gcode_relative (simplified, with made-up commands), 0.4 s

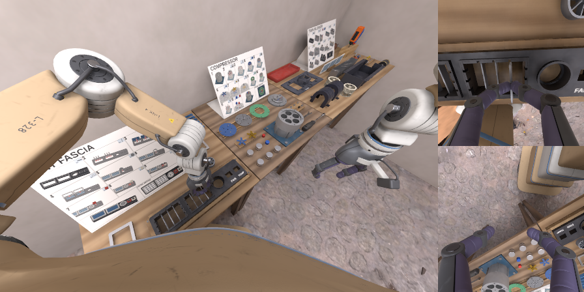R 293 -303 252, 0 0 -100, -9 100 0, 50, tips 0 -34 146, 0 33 147. L 278 82 66, -6 -5 -100, 67 -74 0, 0, tips 0 7 145, 0 -7 145. Base. Camera 89 4 646, 58 5 -81, 8 -100 0

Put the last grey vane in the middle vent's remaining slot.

T1 G91 G1 X0.0 Y0.0 Z0.0 A0.0 B0.0 C0.0 S49.8
T2 G91 G1 X0.5 Y1.1 Z-0.7 A1.4 B1.7 C0.0 S0.0
